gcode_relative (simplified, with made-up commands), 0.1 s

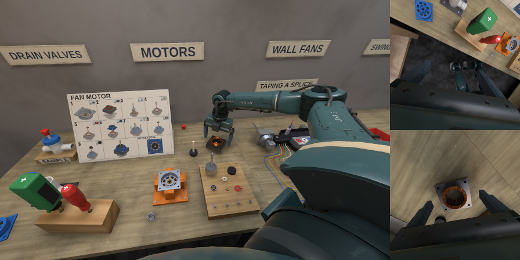R 470 -440 55, -1 0 -100, -90 -43 1, 110. L 367 267 276, 13 -20 -97, -26 -95 16, 110. Base. Head -35 38. Camera 100 -50 521, 65 -45 -61, -57 -82 0

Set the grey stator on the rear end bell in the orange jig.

T1 G91 G1 X0.3 Y-0.2 Z-6.7
